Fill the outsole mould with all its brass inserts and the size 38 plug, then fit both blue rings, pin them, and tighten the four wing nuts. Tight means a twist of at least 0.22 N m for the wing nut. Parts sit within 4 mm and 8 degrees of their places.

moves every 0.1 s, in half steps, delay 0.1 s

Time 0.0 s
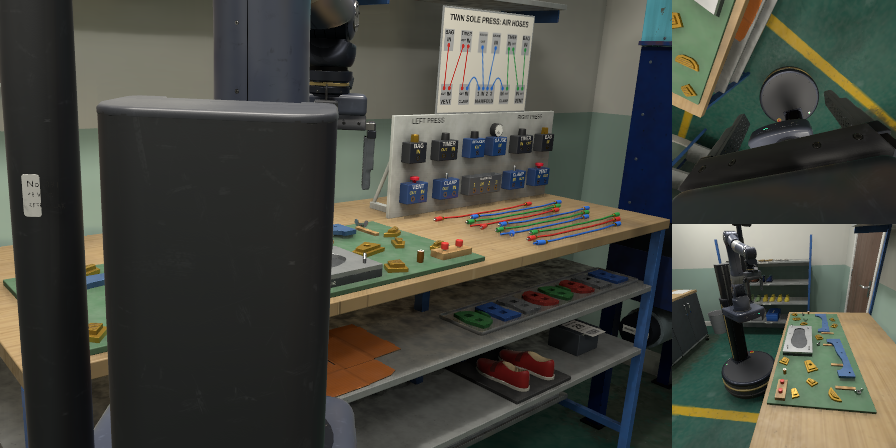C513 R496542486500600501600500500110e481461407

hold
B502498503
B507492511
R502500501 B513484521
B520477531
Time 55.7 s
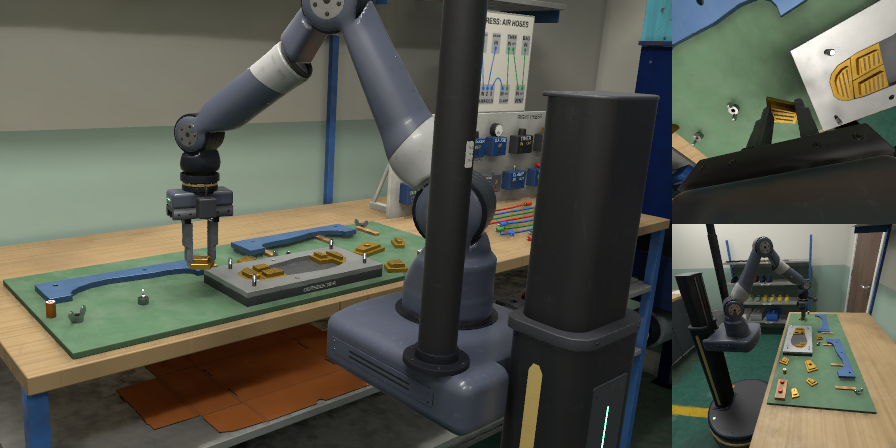C513 R442590550499600500584501555032e501476524

R599498558500398500500
R600498559501396498500
R600498559501396498500
R600498556501398498500
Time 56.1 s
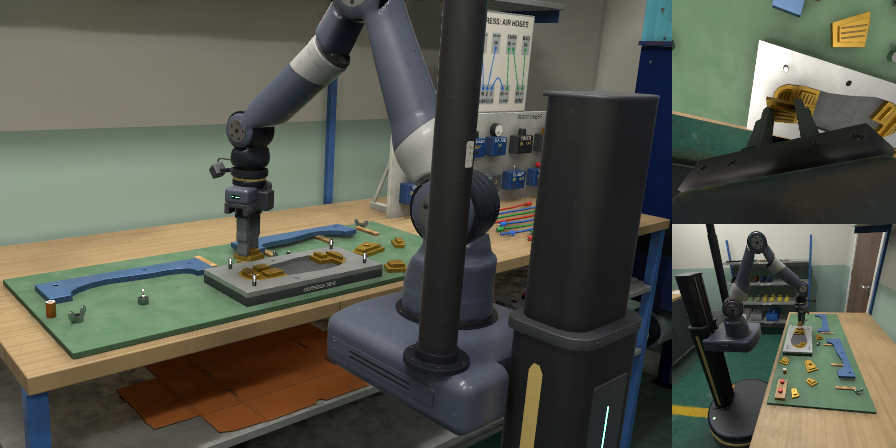C513 R463589562499600500523500597032e512471528

R601498557501396498500
R600498559501396498500
R597504557500402500500
R589510554500408500500
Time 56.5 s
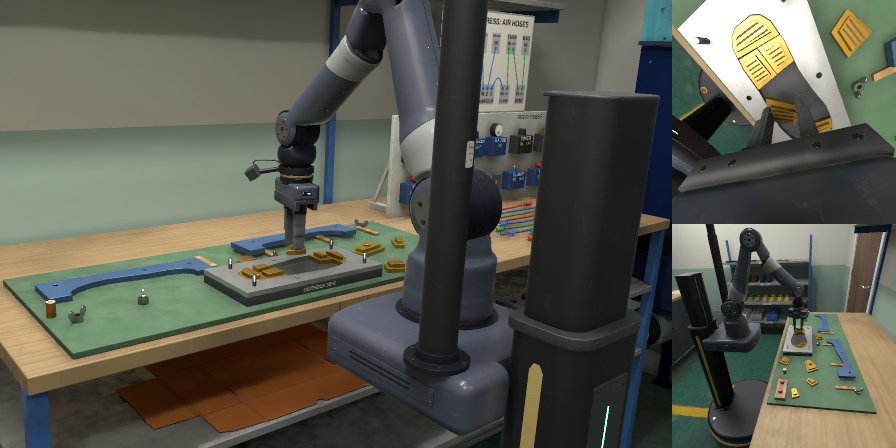C513 R484589575499600500449500586032e522469532

R571518541501426498500
R545526526501452498500
R523526513501476498500
R509520504
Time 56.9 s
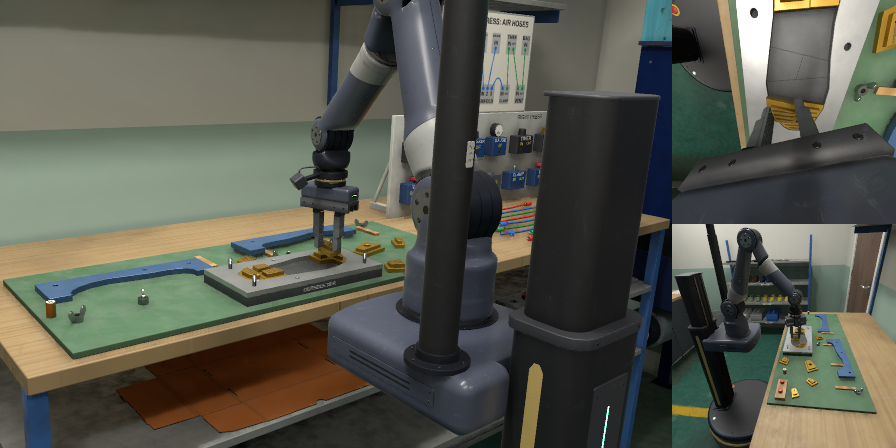C513 R499593584500600500412500548032e527470538

R502508501502498501500
R500502500
hold
hold
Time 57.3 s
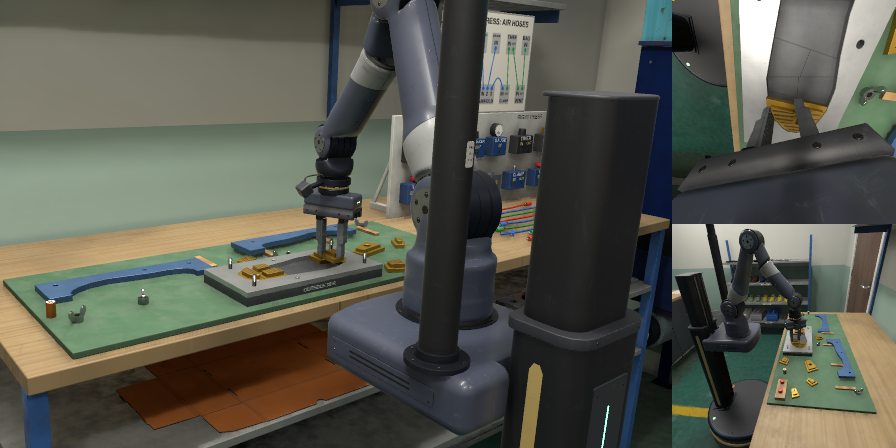C513 R500596584500600500410499544032e526471540

hold
hold
hold
R499498497
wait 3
R500500500
R498504499
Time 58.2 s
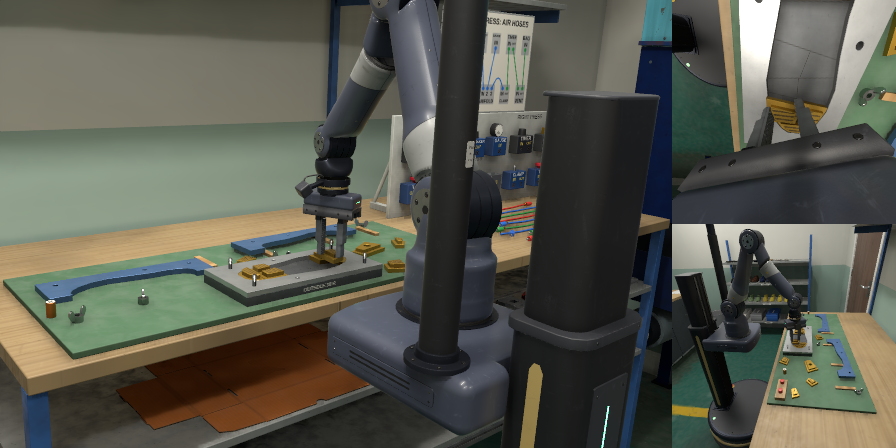C513 R500596584500600500410499544032e526471540

R498506499
R500508500
R503508499
R504508501
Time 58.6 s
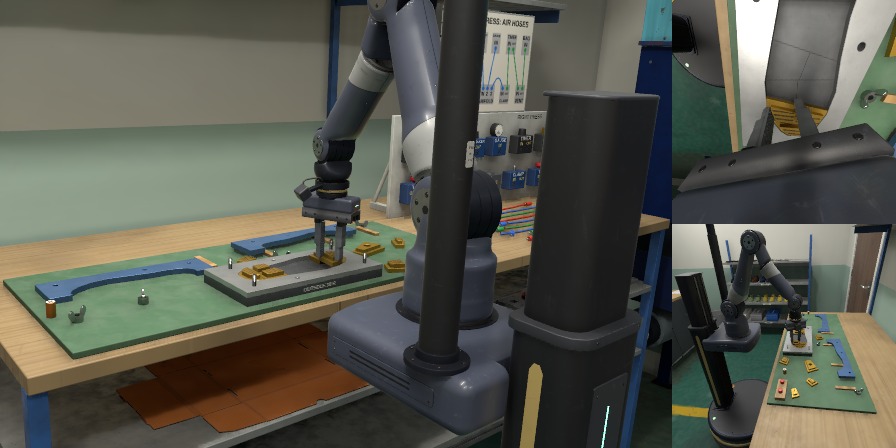C513 R499598584500600500410499544032e525471541

R504508501
R502508501
R501506498
hold
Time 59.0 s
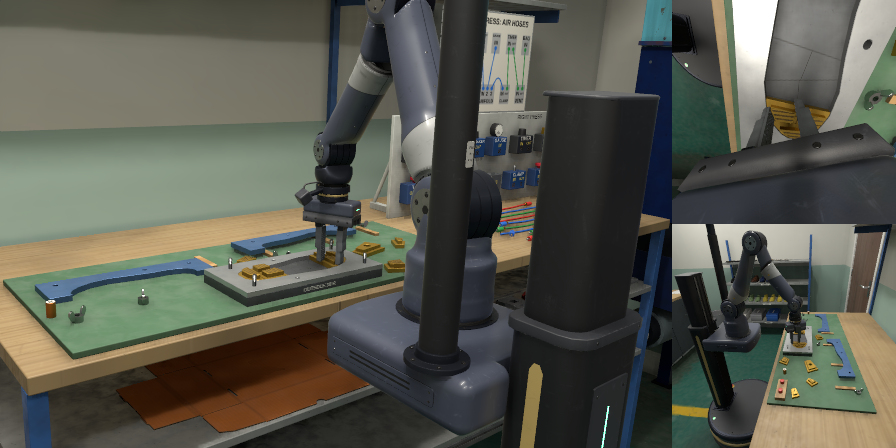C513 R500600585500600500410499544032e524472543

R501500498
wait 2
R501500498500500500510
R501500498500500500505
hold
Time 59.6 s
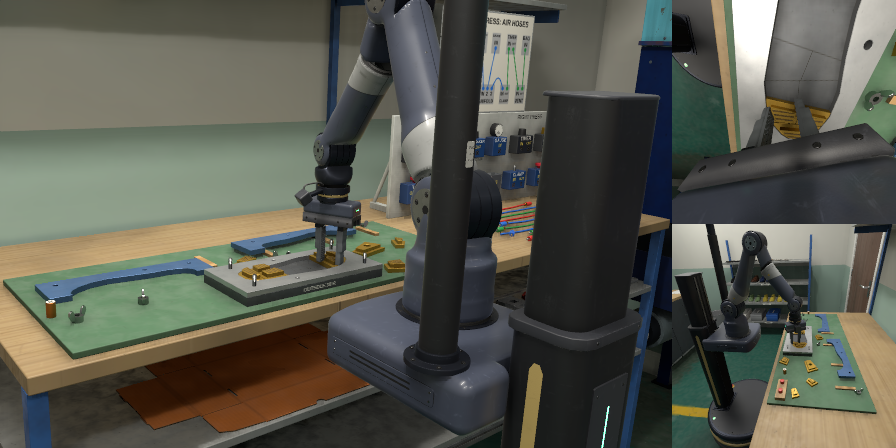C513 R500600584500600500410499544037e524472543

hold
R502490501
R502474501
R507464505500504500500
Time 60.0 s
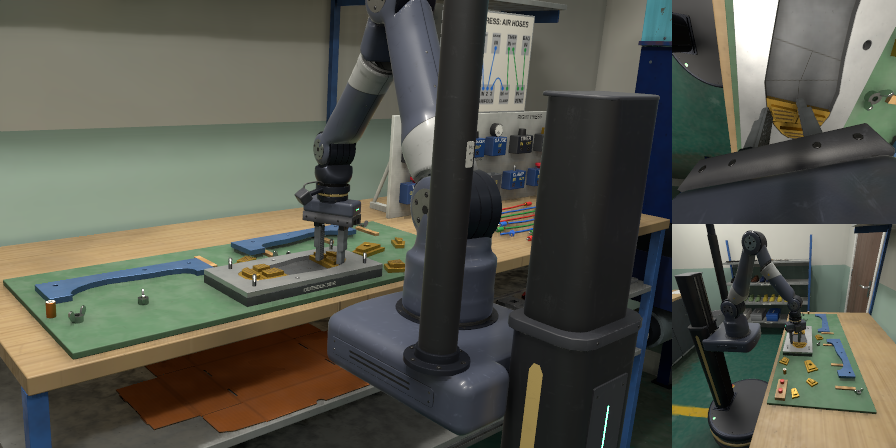C513 R500599584500600500410500544037e525472543

R515462510500510500500
R533470530500524500500
R560486553500542500500
R581498573500556500500
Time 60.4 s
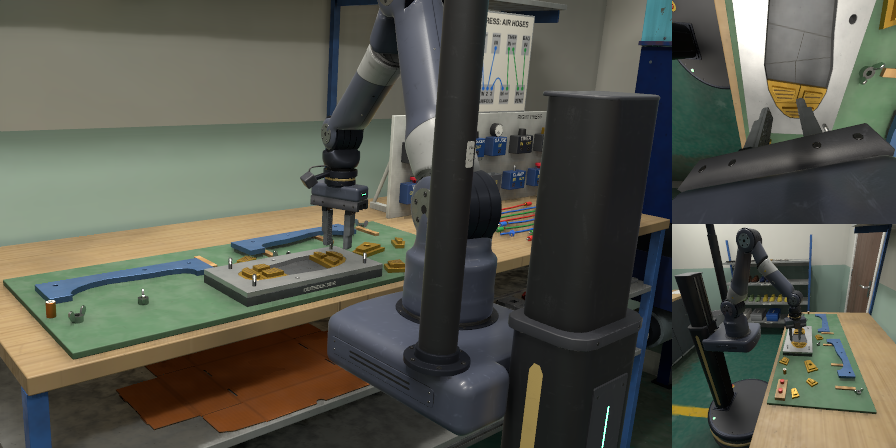C513 R505592589500600501417499556037e529469539

R595500584500566500500
R598500587498568499500
R603500590501570498500
R603500590501572498500
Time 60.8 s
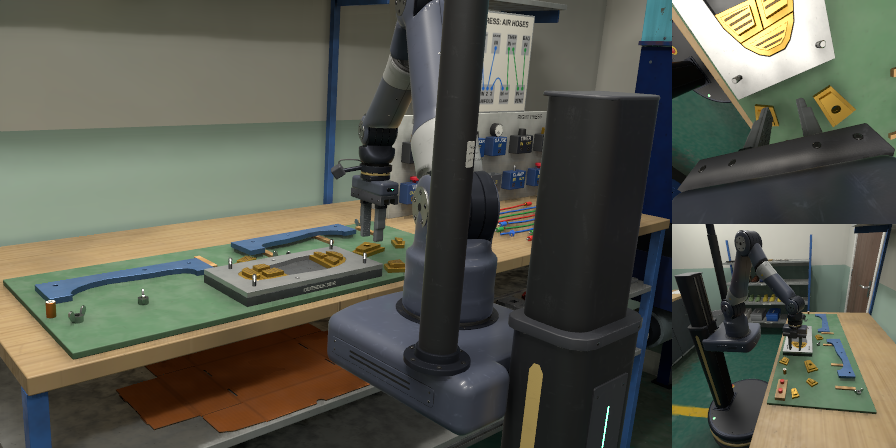C513 R525592607499600500453500588037e536473548

R602500589501570498500
R600500591501570498500
R600500591501570498500
R598502587501568498500
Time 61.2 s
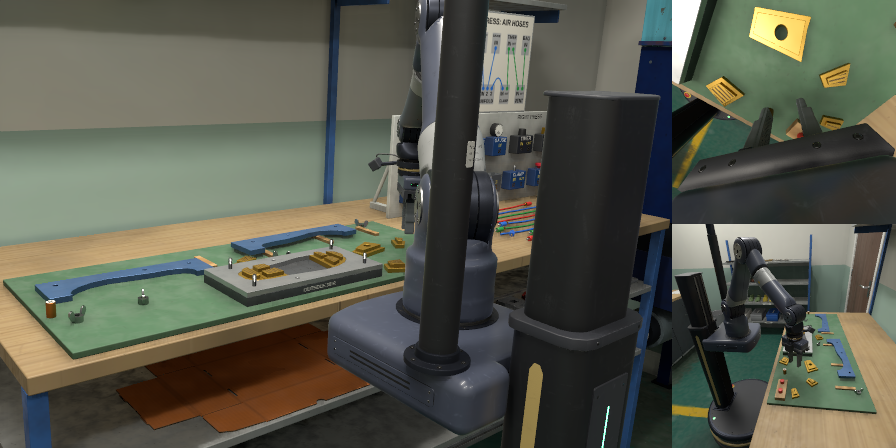C513 R544592624499600500497500600037e546479560

R591506579501564498500
R569508562501550498500
R545512540500532500500
R522510520500516500500
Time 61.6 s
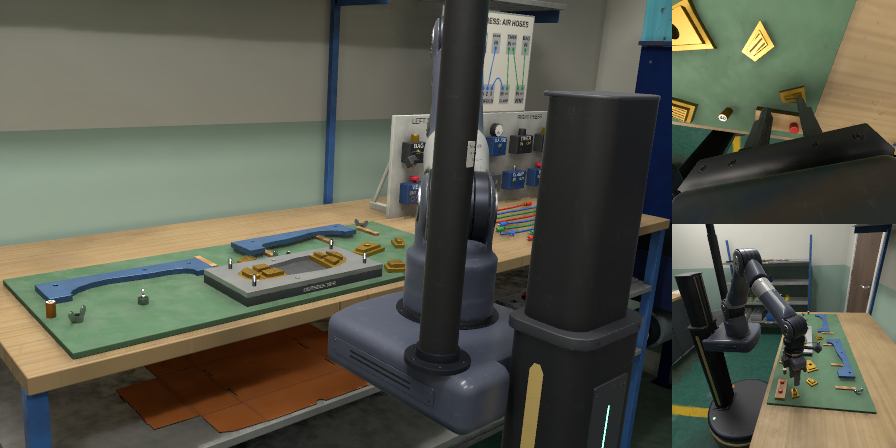C513 R564593642500600500544500590037e555489570

R508504506501506498500
R500500500
hold
hold
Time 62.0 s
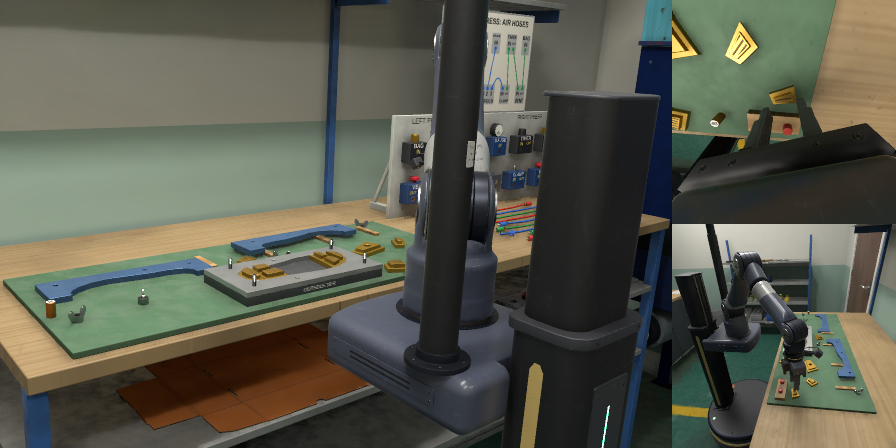C513 R566594644500600500548500588037e556492573

hold
R499498497
hold
R499498497
R499498497
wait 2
R499518497
R499536497
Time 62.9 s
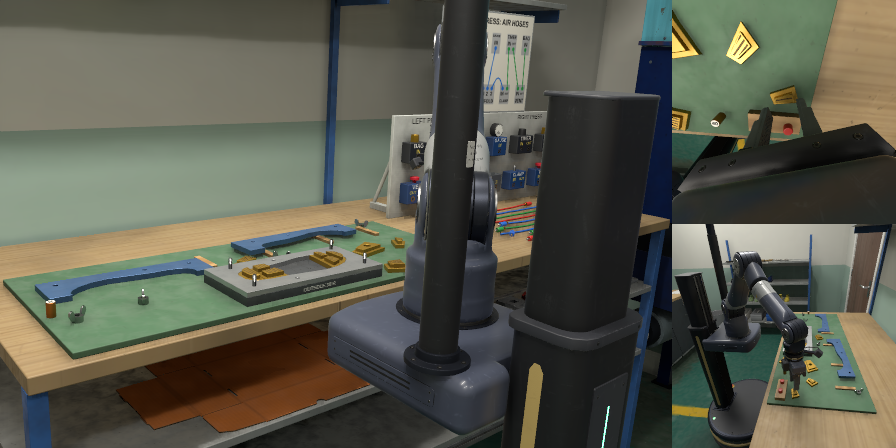C513 R566594644500600500548500588037e556492572

R501544498500502500500
R500538500
R501526498
R499510497
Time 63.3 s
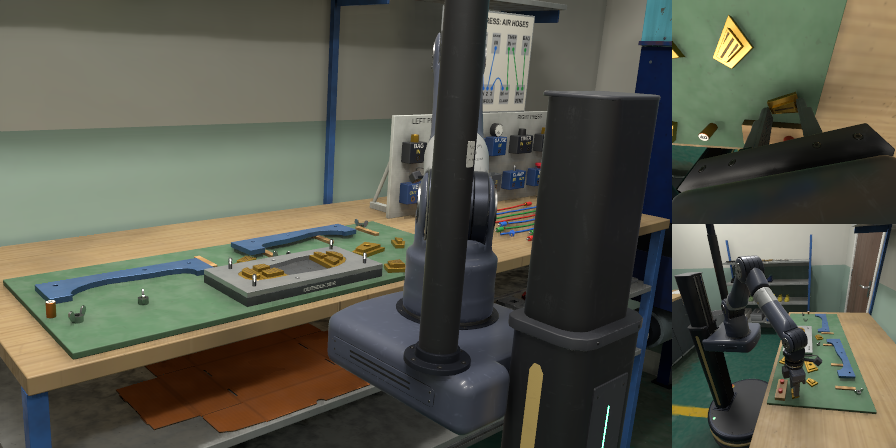C513 R566603644500600500549500587037e557495575

R499502497
hold
R500498500502500501482
hold
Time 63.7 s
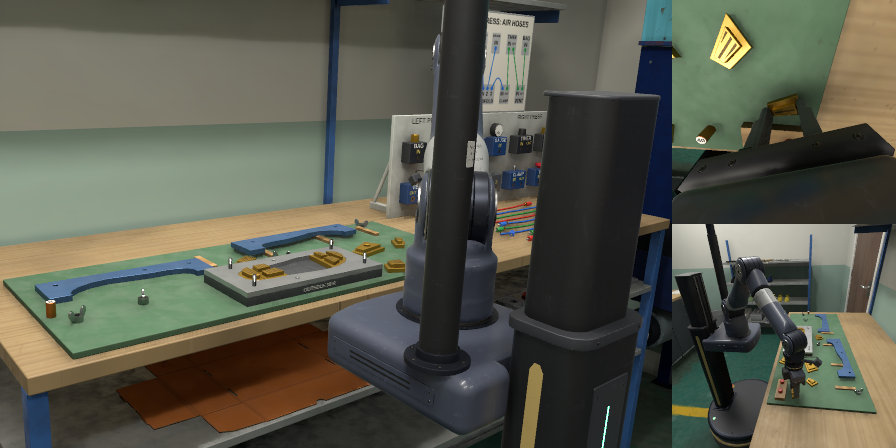C513 R566604644500600500549500587036e557496576

R501498498500500500500
hold
hold
hold
R499480497
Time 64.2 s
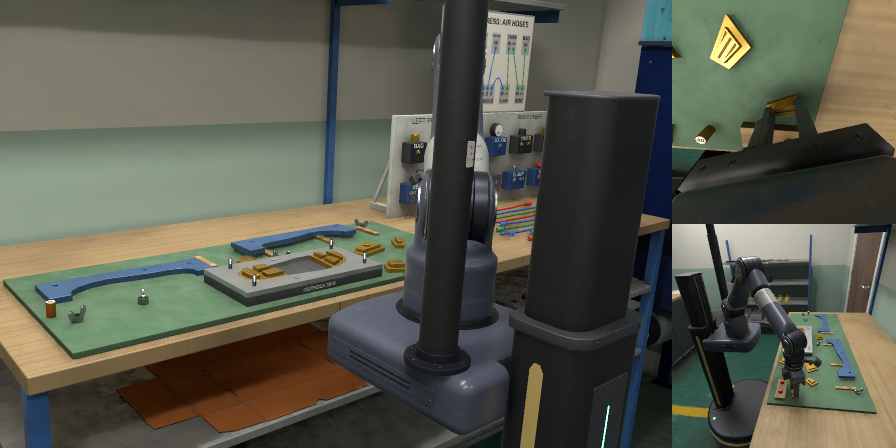C513 R566604644500600500549500587030e557496576

R498458496500498500500
R490440490500494500500
R478432480500488500500
R451446454500474500500
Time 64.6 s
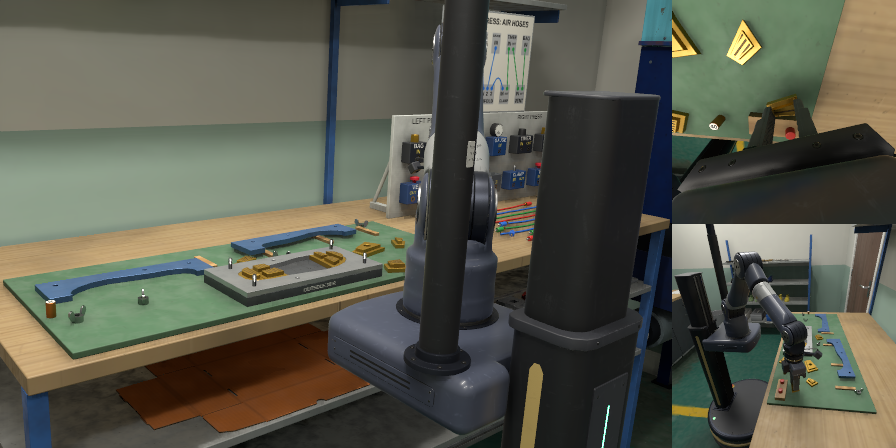C513 R564595642500600501546500589030e556492573

R428466431500462500500
R411484415500452500500
R402494409500446500500
R399498407499446502500
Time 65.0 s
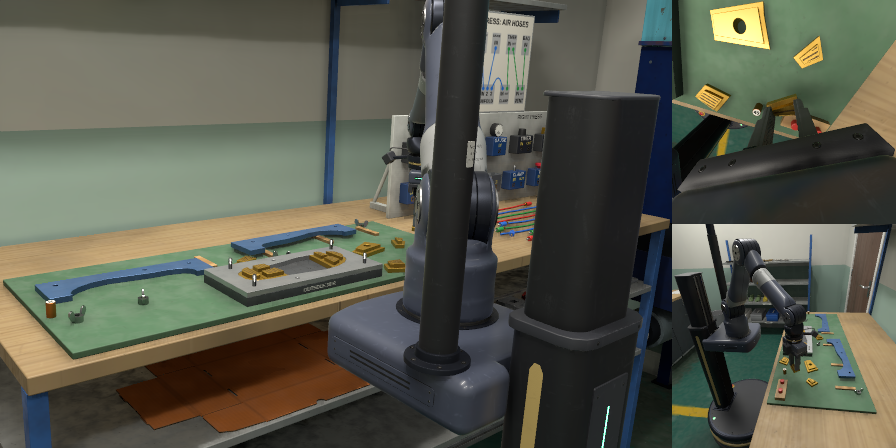C513 R548589627500600501517499598030e549481561

R399498407499446502500
R399498404499444502500
R399500407500446500500
R399500407500446500500
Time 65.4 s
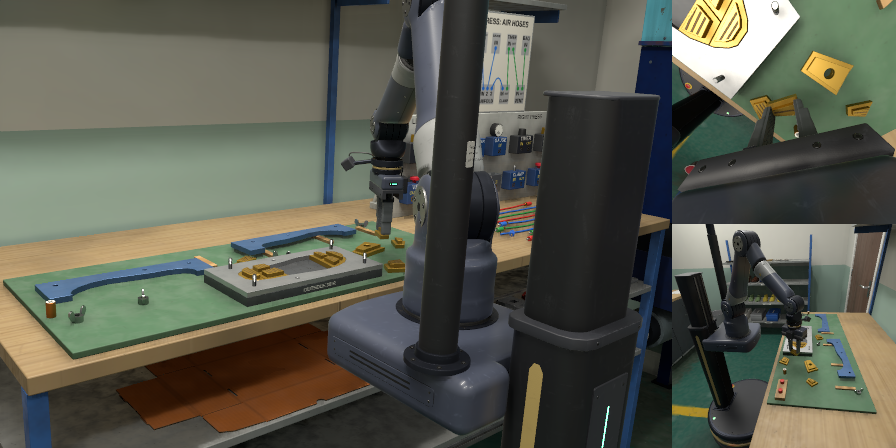C513 R526589607500600501476499597030e539473549

R401500408497446501500
R406502411497448501500
R411508417499452502500
R432518436499462502500
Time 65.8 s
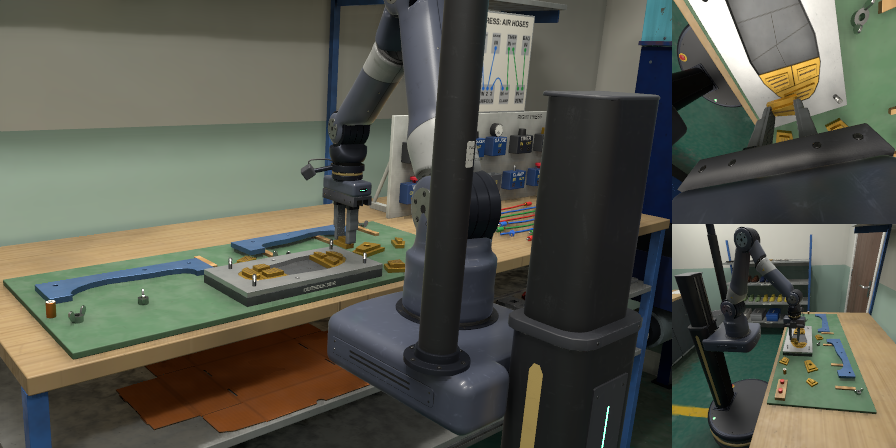C513 R505590587501600501441500580030e531469538

R453526458499474502500
R476528479499488502500
R492520494
R500510500
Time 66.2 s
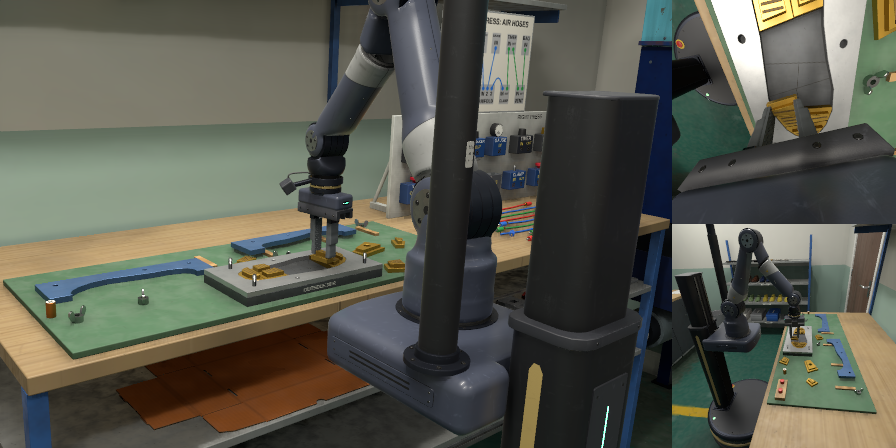C513 R496595579500600500428500570030e525469537

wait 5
R502498501
hold
R502500501
hold
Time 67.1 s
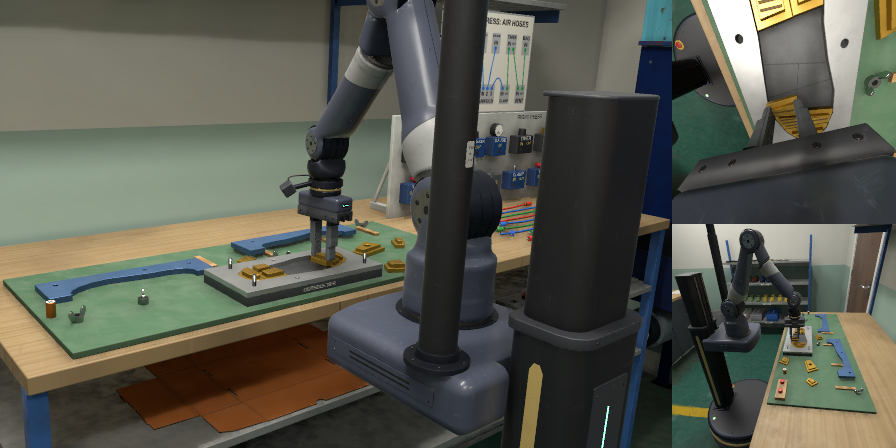C513 R496596580500600500429500570030e524470538

hold
hold
R500500500500498500500
R500504500
R500508500
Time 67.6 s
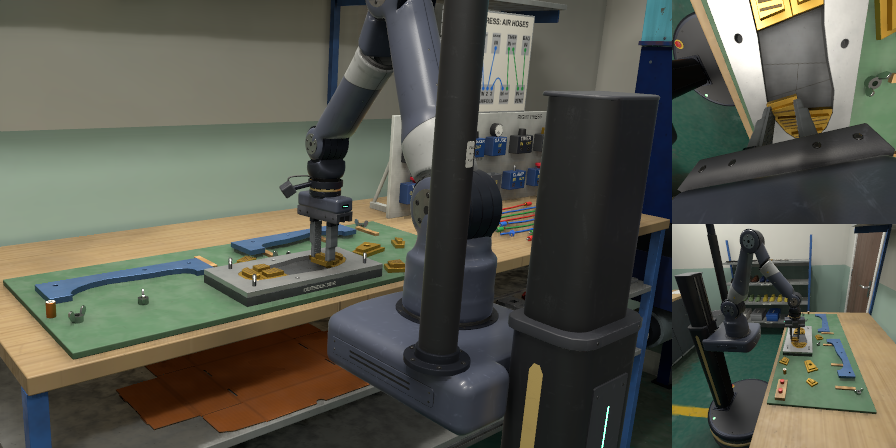C513 R496597580500600500428500569030e524470538

R503508499
R503508499
R503508499
R503508499
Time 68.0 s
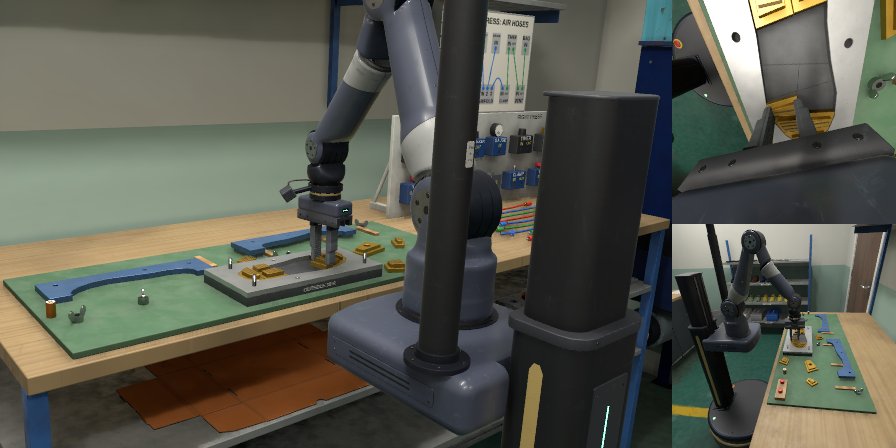C513 R496599580500600500428500569030e523471540

R503508499
hold
hold
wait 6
R501500498500500500510
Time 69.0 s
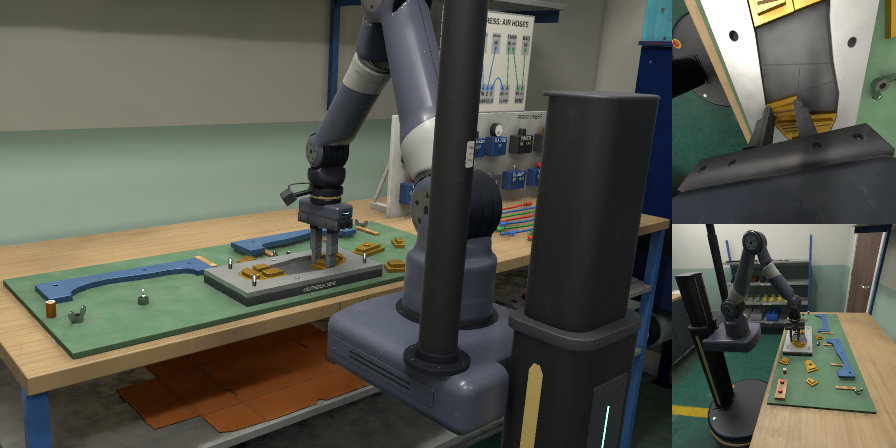C513 R496600580500600500428500569030e523472541

R501500498500500500506
hold
hold
R500490500
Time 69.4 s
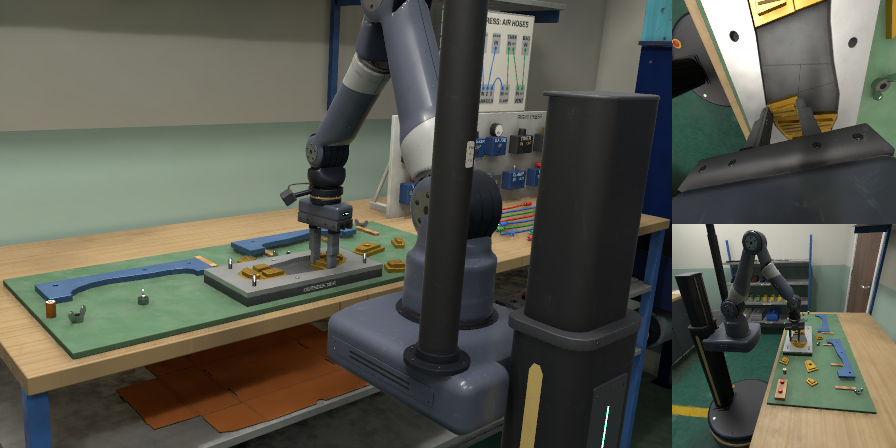C513 R496600580500600500428500569036e523472541

R500474500
R496464502502504501500
R485462507502514501500
R462470513500534500510
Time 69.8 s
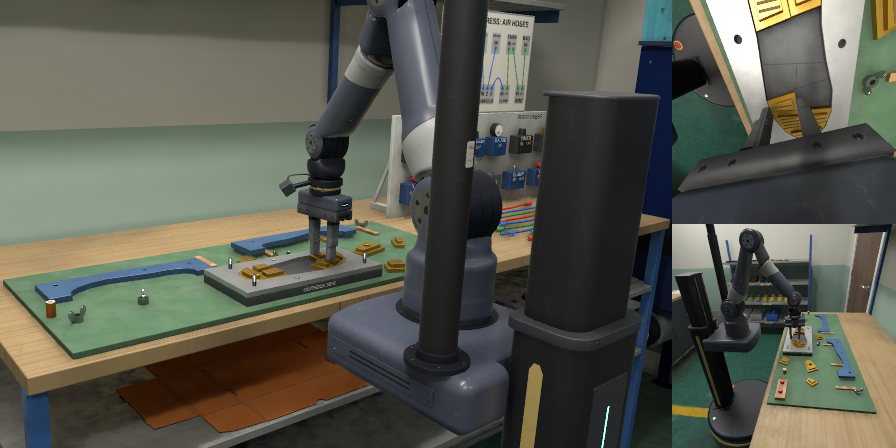C513 R495595580500600501430499571036e525470538

R431486523500560500500
R404496534500582500500
R388500540500594500500
R388502540500596500500
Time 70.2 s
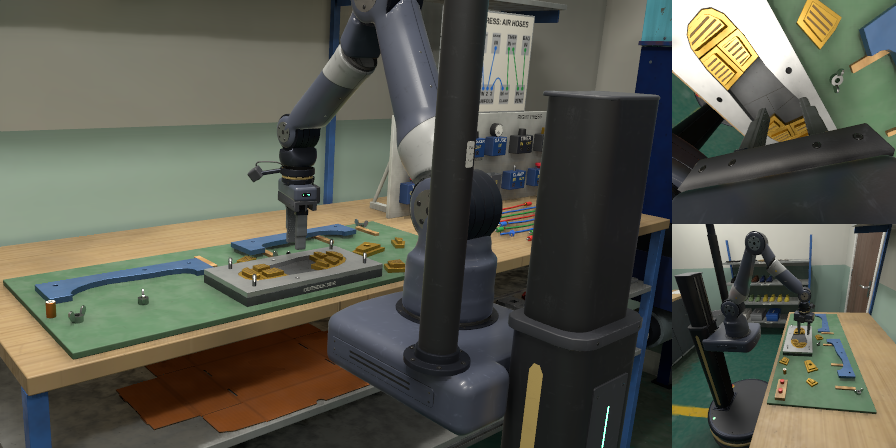C513 R479592586500600501471499596046e519472539

R393506536501592503500
R412508529501578503500
R446510519500550500500
R473510511500526500500
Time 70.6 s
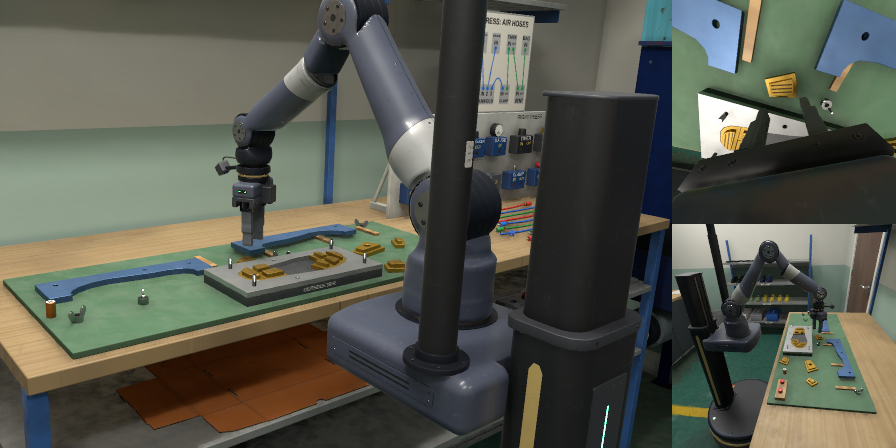C513 R458593593500600501532499595046e506482545

R491506503501510503500
hold
hold
hold
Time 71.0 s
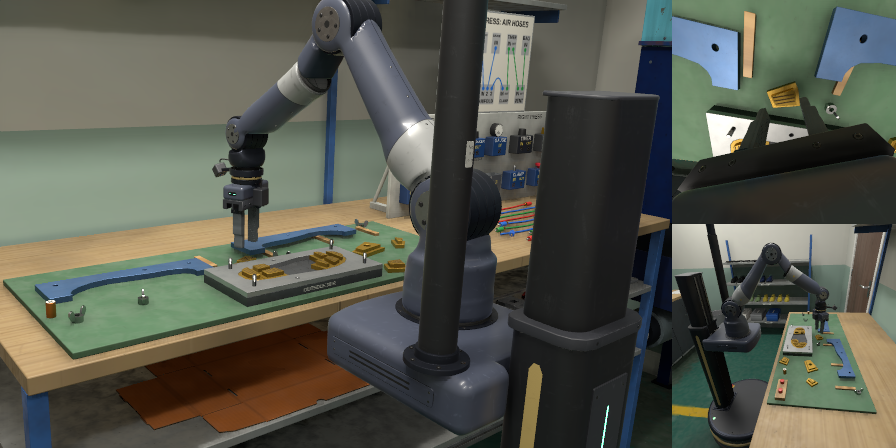C513 R455594594500600501539500592046e503484547

hold
R502518501
R502536501
R502544501
R503538499
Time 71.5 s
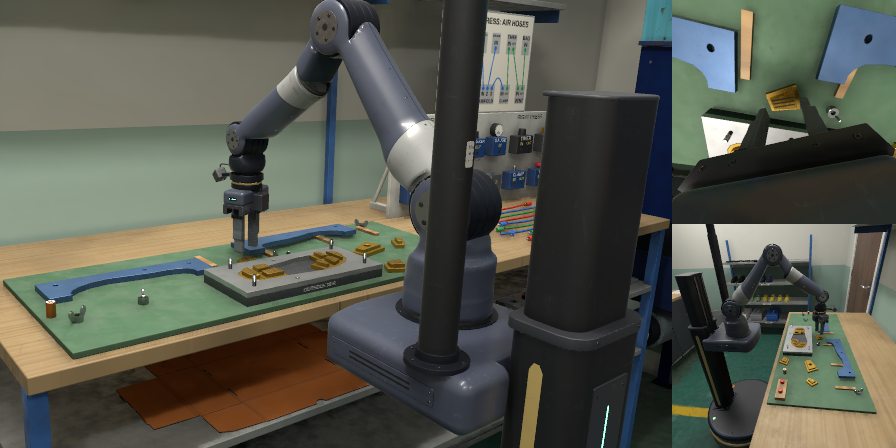C513 R455598594500600501539500592046e502486548

R503524499
R503510499
hold
hold
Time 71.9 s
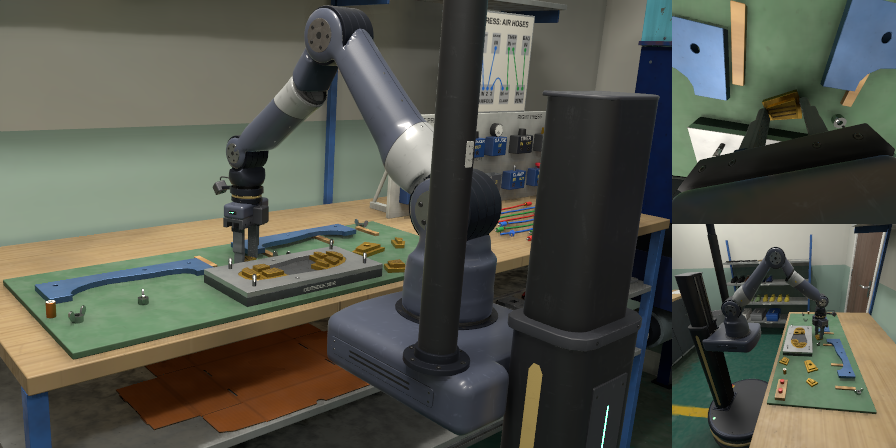C513 R455604594499600501539500592046e500489550

R501498498500500500481
hold
hold
hold
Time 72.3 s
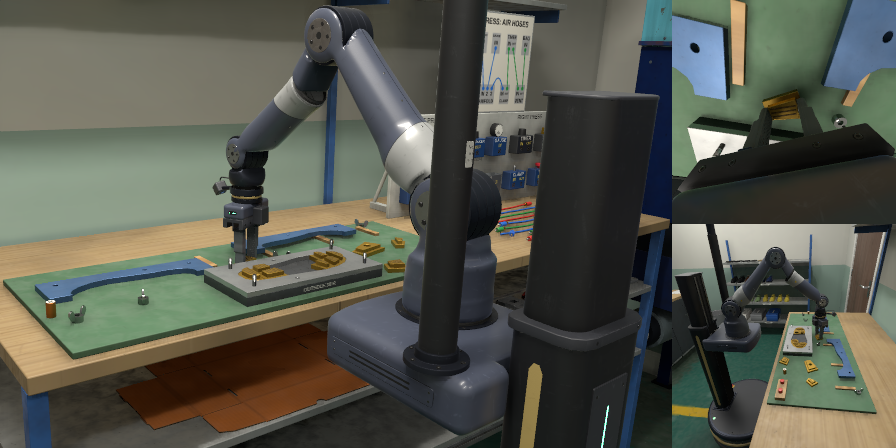C513 R455604594500600501539500592038e500489550

hold
hold
R503480499
R504460501500498500500
R510440500500490500500
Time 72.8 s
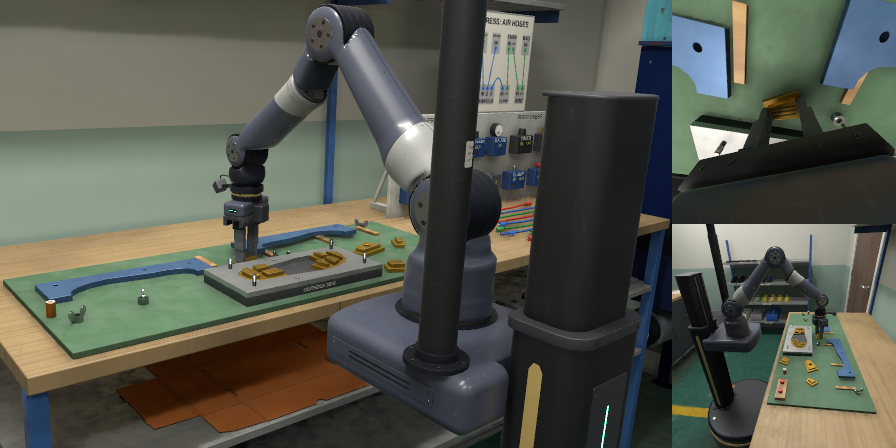C513 R455602594500600500539500592038e500488550

R521432497500480500500
R543444493500458500500
R566464489500434500500
R582482486500416500500
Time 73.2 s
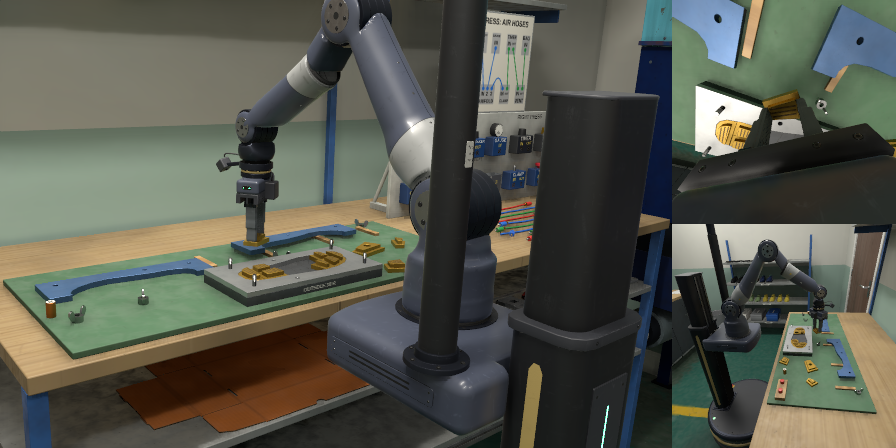C513 R462590593500600501516499599038e507481545

R591494484500408500500
R591502484500408500500
R585510485500412500500
R564518488500434500500
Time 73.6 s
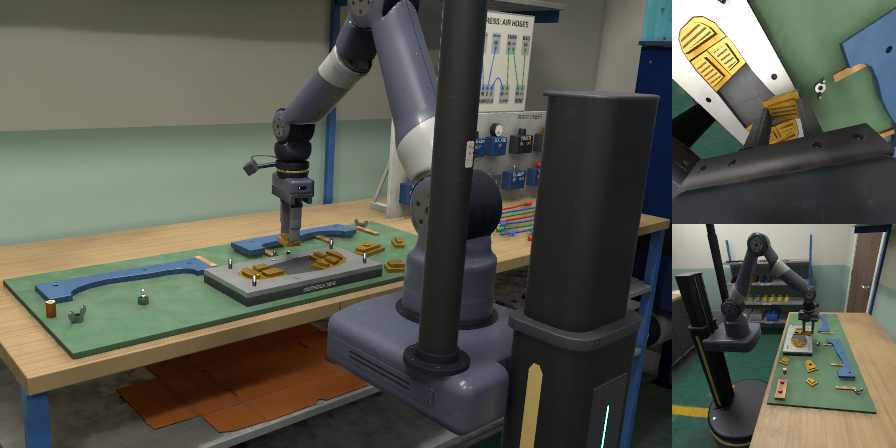C513 R481590590499600501451499587038e518474542

R543526493501456498500
R522524496501478498500
R508518498500492500500
R503508499
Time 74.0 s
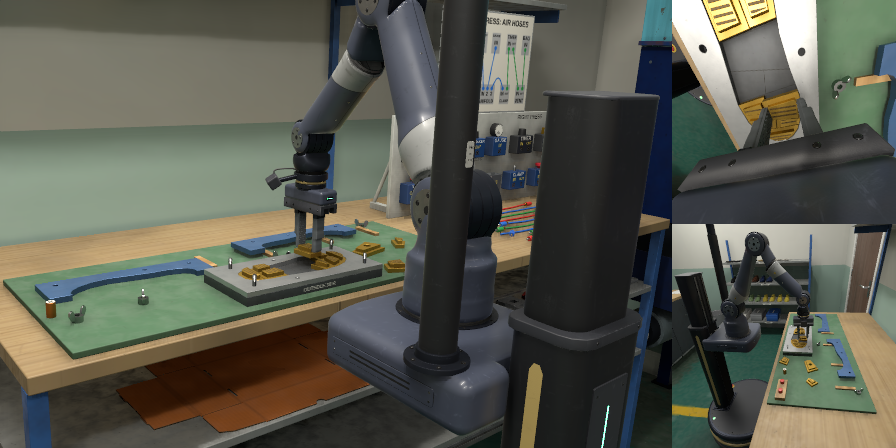C513 R488595589499600501429499570038e521473542

hold
hold
R500498500
R501500498
R499504497498500499500
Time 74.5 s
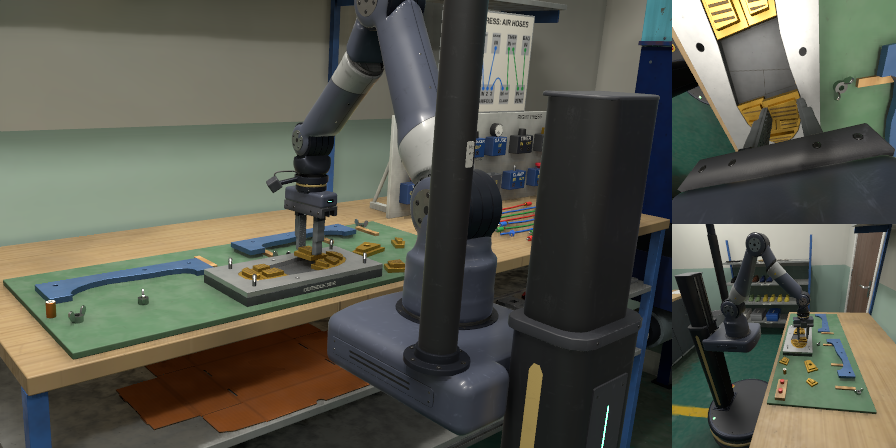C513 R488596589499600501429499570038e520474543

R501506498
R500508500
R502508501
R502508501
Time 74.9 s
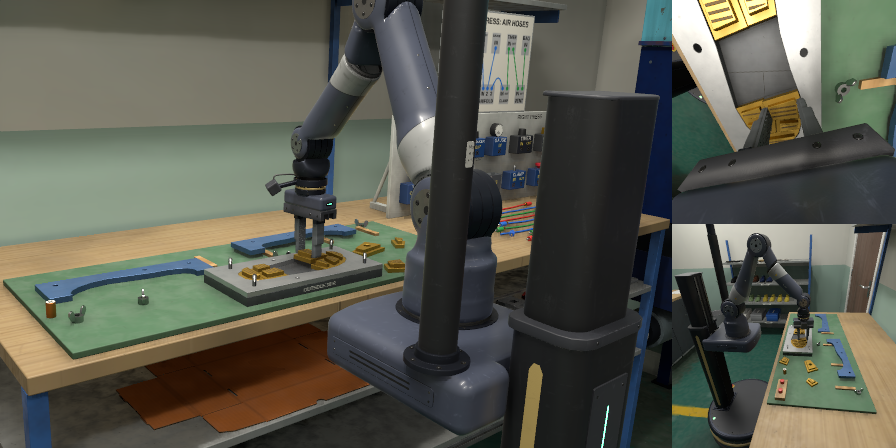C513 R488598589500600500428500570038e519475544

R503508499
R501506498
R501502498
hold
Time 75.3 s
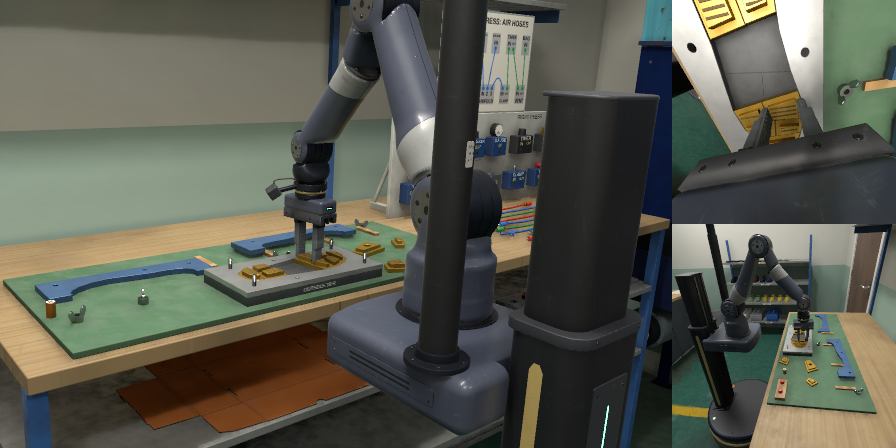C513 R488600589500600500429500570038e519476546

hold
R501500498500500500510
R500500500500500500504
hold
hold
